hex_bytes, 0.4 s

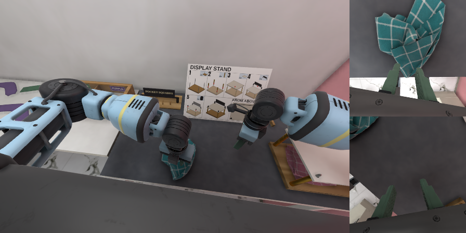R 262 454 251, 0 100 0, 55 0 84, 48. L 8 497 187, 1 100 -1, 94 -1 -35, 31. Base. Head 8 50. Camera 1388, 0 77 64, 100 0 0

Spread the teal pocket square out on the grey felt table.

800800800800800800909A8070870680D80FD149EA800800800800800
